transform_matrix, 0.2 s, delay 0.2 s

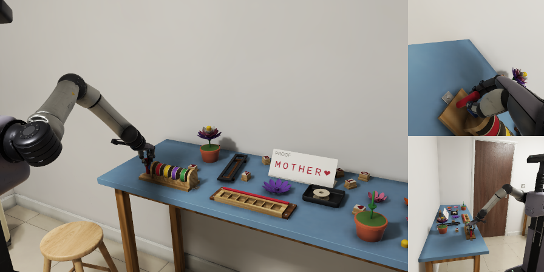R 615 -162 64, 6 3 -100, 98 -18 6, 6, tips 12 31 104, 19 53 105, 5 47 104, -8 37 47. Base. Camera -696 -956 740, 87 35 -35, 36 -93 -5
matrix: 0.183 0.981 0.061 0.615 0.982 -0.185 0.025 -0.162 0.036 0.055 -0.998 0.064; gripper: 0.006; thumb: 0.012 0.031 0.104; index: 0.019 0.053 0.105; middle: 0.005 0.047 0.104; ring: -0.008 0.037 0.047
base: 0.000 0.000 0.000

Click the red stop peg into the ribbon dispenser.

matrix: 0.183 0.981 0.064 0.616 0.981 -0.186 0.050 -0.165 0.061 0.054 -0.997 0.068; gripper: 0.000; thumb: 0.015 0.043 0.100; index: 0.017 0.041 0.101; middle: 0.005 0.044 0.103
